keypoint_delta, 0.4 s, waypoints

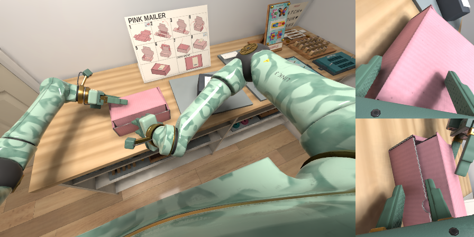R -152 438 246, -67 54 50, -23 -80 56, 31. L -240 443 379, 83 51 23, 52 -57 -64, 90. Base. Camera 522, 0 84 54, 100 0 0

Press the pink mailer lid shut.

R595470555482487489480484483 L499508492491520487507483512
